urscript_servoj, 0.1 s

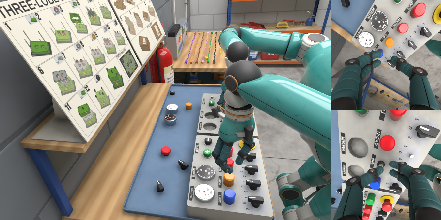R joints 117 43 -67 114 -82 95 78, 396 -4 920, 1 1 -100, -94 -33 -2, 12, tips 0 -14 143, 12 16 147, -12 16 147. L joints 128 103 -84 119 -68 95 -97, 409 339 988, 0 0 -100, -79 -62 0, 21, tips 0 20 145, 12 -18 147, -12 -19 147. Torso joints 380. Base. Camera 460 786 1435, 20 -82 -54, -98 -19 -8
servoj([2.0455, 0.7592, -1.1769, 1.9882, -1.4253, 1.6547, 1.3593]) # right
rq_move(230) # right
set_thumb([0.000, -0.014, 0.143]) # right
set_index([0.012, 0.016, 0.147]) # right
set_middle([-0.012, 0.016, 0.147]) # right
servoj([2.2402, 1.7965, -1.4582, 2.0845, -1.1947, 1.6626, -1.6919]) # left
rq_move(212) # left
set_thumb([0.000, 0.020, 0.145]) # left
set_index([0.012, -0.018, 0.147]) # left
set_middle([-0.012, -0.019, 0.147]) # left
set_torso([0.380])
set_base([0.000, 0.000, 0.0000])

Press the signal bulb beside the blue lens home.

servoj([2.0226, 0.7537, -1.1957, 1.9907, -1.4385, 1.6434, 1.3545]) # right
rq_move(221) # right
set_thumb([0.000, -0.019, 0.146]) # right
set_index([0.012, 0.016, 0.146]) # right
servoj([2.2416, 1.7948, -1.4572, 2.0813, -1.1941, 1.6648, -1.6929]) # left
set_thumb([0.000, 0.019, 0.146]) # left
set_index([0.012, -0.019, 0.147]) # left
set_middle([-0.012, -0.018, 0.147]) # left
set_base([0.000, 0.000, 0.0001])
